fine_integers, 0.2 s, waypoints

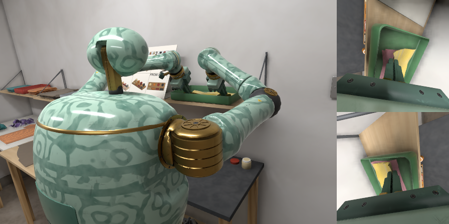R 600 -55 387, 60 0 -80, -80 1 -60, 2. L 598 133 386, 61 0 -80, 80 -1 61, 2. Base. Camera -308 -470 613, 74 61 -28, 61 -79 -9
59993,-5539,38741,-18418,18602,-6190,216,59845,13275,38616,18529,18448,6273,214,0,0,0

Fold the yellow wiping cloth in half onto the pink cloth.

59719,-5593,38490,-18498,18684,-6081,0,59651,13290,38370,18650,18569,6121,0,-1,-21,0
